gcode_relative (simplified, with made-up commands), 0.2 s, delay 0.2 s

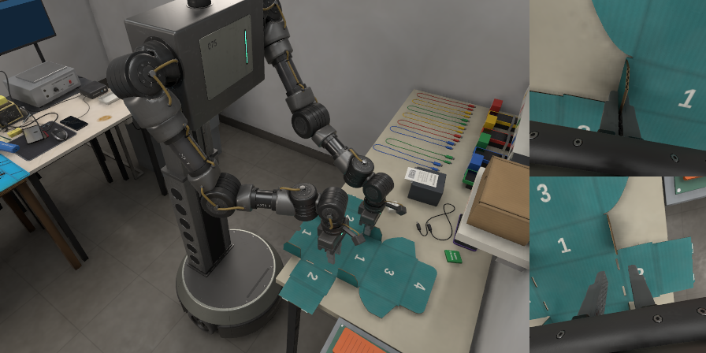R 552 -99 111, 14 0 -99, -1 -100 0, 30. L 593 114 29, 3 0 -100, -1 -100 0, 2. Base. Camera 729 -713 997, -42 61 -68, 84 55 -2

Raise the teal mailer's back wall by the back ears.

T2 G91 G1 X-6.0 Y0.8 Z1.8 A0.0 B-9.4 C0.1 S0.0
